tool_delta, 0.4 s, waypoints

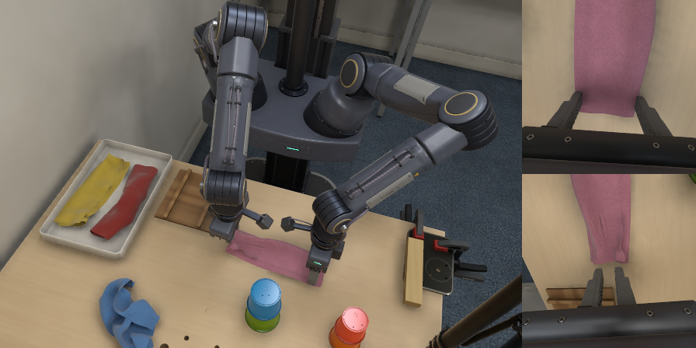R -15 912 593, 6 98 20, -36 21 -91, 16. L 189 973 539, 0 100 0, 32 0 95, 73. Base. Camera 988, 4 76 64, 100 -6 0

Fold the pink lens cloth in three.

R500500500 L509500476500500500500 B500499500
